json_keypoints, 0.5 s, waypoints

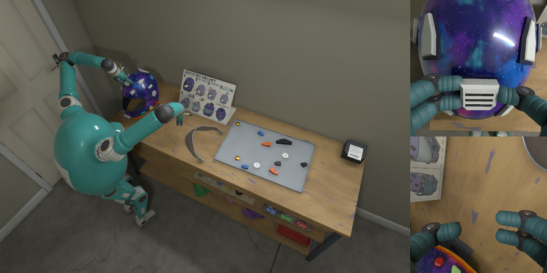R 552 -127 935, 26 43 -86, -68 -55 -48, 36, tips 0 -27 130, 12 26 131, -12 26 131. L 433 233 1109, 40 8 -91, 26 -97 3, 31, tips 0 25 128, 12 -23 128, -12 -23 128. Base. Camera -132 -1114 2211, 42 46 -79, 69 -72 -5
{"right": {"points": [520.8, -178.8, 1038.6, 571.3, -111.7, 948.4, 532.9, -142.9, 921.3], "thumb": [0.0, -27.2, 129.6], "index": [11.5, 26.3, 131.0], "middle": [-11.5, 26.3, 131.2]}, "left": {"points": [385.1, 223.8, 1218.9, 439.5, 208.6, 1110.0, 426.2, 258.3, 1108.6], "thumb": [0.0, 25.2, 127.8], "index": [11.5, -23.4, 128.0], "middle": [-11.5, -23.4, 127.9]}, "base": [0.0, 0.0, 0.000]}

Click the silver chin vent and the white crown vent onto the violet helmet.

{"right": {"points": [523.6, -178.1, 1038.0, 573.9, -111.0, 947.7, 535.4, -142.2, 920.7], "thumb": [0.0, -27.5, 129.8], "middle": [-11.5, 26.4, 131.1]}, "left": {"points": [392.8, 226.3, 1203.1, 443.9, 218.7, 1093.3, 434.3, 254.1, 1092.5], "thumb": [0.0, 2.9, 116.5], "index": [11.5, -5.2, 121.6], "middle": [-11.5, -5.2, 120.6]}, "base": [0.1, 0.1, -0.001]}
